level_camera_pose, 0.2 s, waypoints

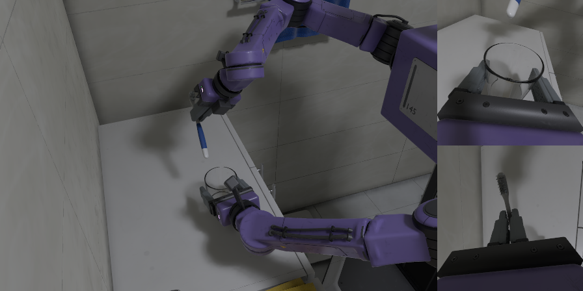R -79 558 812, -55 78 29, 81 42 42, 9. L -30 694 688, -39 25 89, 91 0 40, 79. Camera 746, -3 63 78, 100 5 0
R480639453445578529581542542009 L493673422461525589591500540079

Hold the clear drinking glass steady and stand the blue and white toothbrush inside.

R480632451428564527562543565000 L493674422461525588591501540075
